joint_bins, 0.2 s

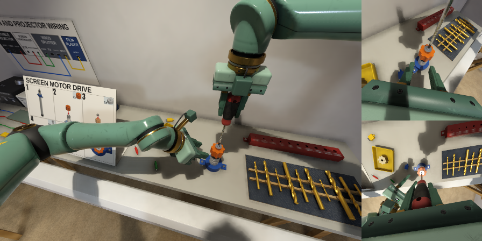R joints 125 24 -104 97 -96 103 -141, 453 -83 278, -2 1 -100, -4 -100 -1, 32. L joints 71 34 -81 123 -150 65 12, 429 -25 125, 34 -63 -70, -88 -47 0, 38. Torso joints 343. Base. Camera 146 10 524, 72 9 -69, 12 -99 0

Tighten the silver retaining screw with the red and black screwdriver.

128 128 128 128 128 128 128 0 128 128 128 128 128 128 128 87 128 128 128 128
